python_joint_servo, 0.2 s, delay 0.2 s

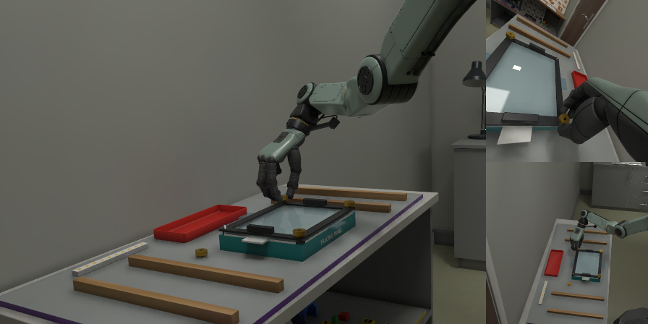R joints 59 43 46 36 -95 -98, 488 -466 81, 0 0 -100, 76 65 0, 21, tips 19 36 148, 31 75 149, 8 77 150, -13 52 67. Torso joints 692. Base. Camera 275 878 370, 22 -96 -15, -97 -22 -6
arm.servo_j([1.028, 0.746, 0.811, 0.626, -1.657, -1.719])
arm.gripper.move(0.021)
arm.move_thumb(0.019, 0.036, 0.148)
arm.move_index(0.031, 0.075, 0.149)
arm.move_middle(0.008, 0.077, 0.150)
arm.move_ring(-0.013, 0.052, 0.067)
torso.move(0.692)
base.move(0.000, 0.000, 0.000)

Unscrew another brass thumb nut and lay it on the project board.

arm.servo_j([1.037, 0.556, 1.181, 0.610, -1.545, -1.263])
arm.gripper.move(0.031)
arm.move_thumb(0.019, 0.031, 0.148)
arm.move_index(0.031, 0.082, 0.149)
arm.move_middle(0.008, 0.081, 0.150)
arm.move_ring(-0.013, 0.051, 0.073)
